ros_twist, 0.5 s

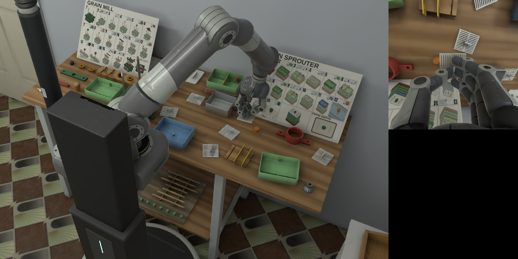R 594 -208 107, -1 12 -99, -6 99 12, 0, tips 0 -12 175, 30 6 177, 0 11 179, -30 5 177. Base. Camera -669 -621 1282, 63 33 -70, 48 -88 2

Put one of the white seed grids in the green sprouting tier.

twist: {linear: {x: 0.210, y: 0.188, z: 0.079}, angular: {x: -0.10, y: -0.01, z: 0.06}}
gripper: {position: 0.000}
thumb: {thumb_x: 0.000, thumb_y: 0.000, thumb_z: 0.000}
index: {index_x: 0.000, index_y: 0.000, index_z: 0.000}
middle: {middle_x: 0.000, middle_y: 0.000, middle_z: 0.000}
ring: {ring_x: 0.000, ring_y: 0.000, ring_z: 0.000}
cmd_vel: {linear: {x: 0.000, y: 0.000}, angular: {z: 0.000}}
